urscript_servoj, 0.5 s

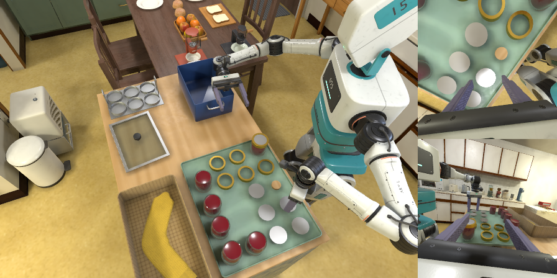R joints 68 29 -74 59 -23 81 -95, 503 -11 184, -32 95 -8, 95 32 0, 104. L joints 89 98 -95 142 -94 86 21, 258 355 61, 0 -1 -100, -40 -92 1, 84. Torso joints 385. Base. Camera 553 795 1068, 4 -57 -82, -100 -8 0
servoj([1.1897, 0.5129, -1.2890, 1.0252, -0.3946, 1.4057, -1.6585]) # right
rq_move(47) # right
servoj([1.5566, 1.7017, -1.6494, 2.4724, -1.6384, 1.5081, 0.3610]) # left
rq_move(88) # left
set_torso([0.385])
set_base([0.000, 0.000, 0.0000])

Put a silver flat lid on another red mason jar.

servoj([1.5445, 1.7020, -1.6572, 2.4695, -1.6585, 1.4983, 0.3686]) # left
set_base([0.000, 0.000, -0.0003])
